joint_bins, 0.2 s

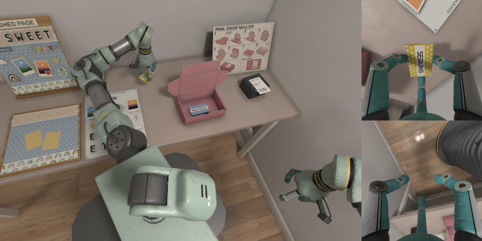R joints 111 43 -95 111 -110 115 97, 445 -200 176, -1 0 -100, -38 92 0, 61, tips 0 -38 147, 33 19 147, -33 19 147. L joints 118 95 -102 98 -142 133 91, 317 613 120, 2 5 -100, -73 68 2, 52, tips 0 32 146, 33 -19 146, -28 -16 146. Torso joints 263. Base. Camera 20 -55 822, 34 40 -85, 82 -56 7

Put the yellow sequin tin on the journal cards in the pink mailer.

128 128 128 129 128 128 129 108 128 128 128 128 128 128 128 128 128 127 123 126 126 133 123 133 67 128 128 128 128 128 128 128 128 128 128 125 129 129
